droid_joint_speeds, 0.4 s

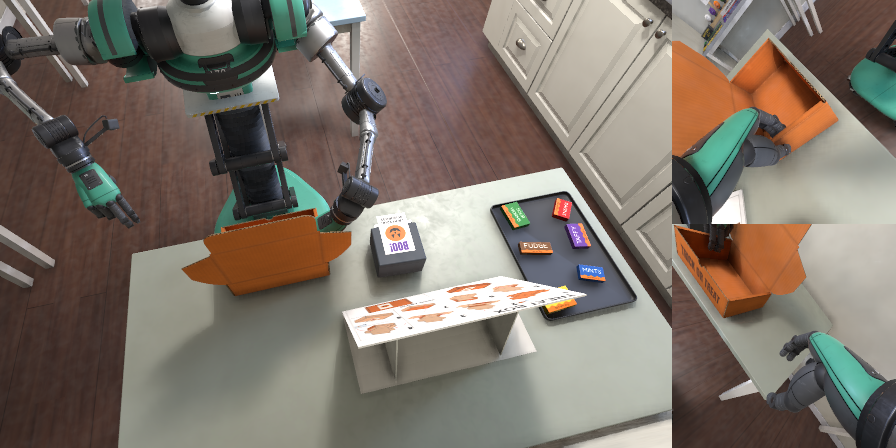R joints 73 100 -72 135 78 -47 18, 399 -289 162, 2 1 -100, 92 39 2, 62, tips 15 8 125, 23 85 126, 6 86 125, -10 40 66, -22 39 60. L joints 55 32 -39 73 78 -87 -70, 552 174 52, 5 9 -99, 4 99 10, 4, tips 15 -49 123, 23 -68 124, 6 -68 124, -11 -43 56, -22 -41 51. Torso joints 255. Base. Camera 1024 116 927, -51 9 -86, 24 97 -4

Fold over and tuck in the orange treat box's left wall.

[0.00, 0.00, 0.00, 0.00, 0.00, 0.00, 0.00, 0.35, 0.000, 0.000, 0.000, 0.000, 0.000, 0.000, 0.000, 0.000, 0.000, 0.000, 0.000, 0.000, 0.000, 0.000, 0.000, -0.02, 0.14, 0.09, -0.09, 0.08, -0.07, -0.20, 1.00, -0.006, 0.052, 0.031, 0.004, -0.024, 0.007, 0.002, -0.024, 0.010, 0.000, 0.000, 0.000, 0.000, 0.000, 0.000, 0.000, 0.000, 0.000, 0.000]
